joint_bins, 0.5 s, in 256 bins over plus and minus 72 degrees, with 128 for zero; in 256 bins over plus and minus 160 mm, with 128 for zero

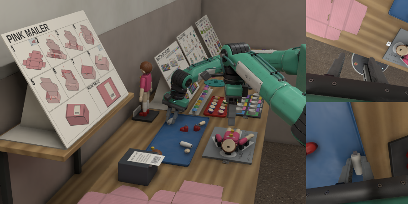R joints 79 41 -87 94 69 -81 -19, 666 -225 21, 21 -5 -98, 93 -28 22, 19. L joints 108 65 -84 124 109 -104 -117, 436 294 256, -1 0 -100, 1 -100 0, 54. Torso joints 553. Base. Camera 538 1589 773, 11 -93 -34, -99 -12 1

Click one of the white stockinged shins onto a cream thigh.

132 131 128 137 131 123 133 0 128 128 128 128 128 128 128 124 128 128 128 128
